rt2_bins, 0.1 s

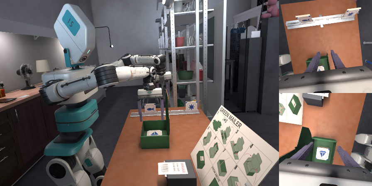R 497 -74 180, 1 -7 -100, -100 -2 -1, 106. L 574 214 229, 6 17 -98, 100 2 6, 47. Base. Camera 550 -1011 552, -11 97 -23, 99 10 -8

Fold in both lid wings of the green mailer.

0 129 113 137 129 128 128 43 128 128 128 128 128 128 161 128 128 128
